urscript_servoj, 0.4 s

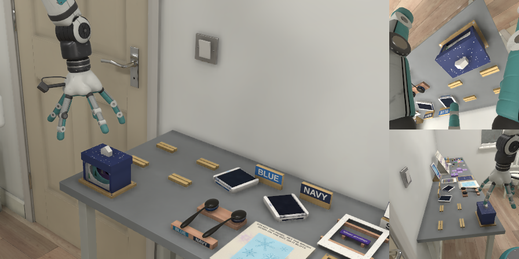R joints -1 14 140 -21 25 8, 406 -31 193, 4 -15 -99, 98 21 1, 158, tips 0 -90 147, 111 -36 131, 53 73 147, -53 73 147, -113 -37 129. Torso joints 811. Camera -200 -1191 772, 59 70 -41, 78 -63 4
servoj([-0.0163, 0.2517, 2.4438, -0.3659, 0.4338, 0.1377])
rq_move(0)
set_thumb([0.000, -0.090, 0.147])
set_index([0.111, -0.036, 0.131])
set_middle([0.053, 0.073, 0.147])
set_ring([-0.053, 0.073, 0.147])
set_little([-0.113, -0.037, 0.129])
set_torso([0.811])

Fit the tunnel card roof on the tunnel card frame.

halt
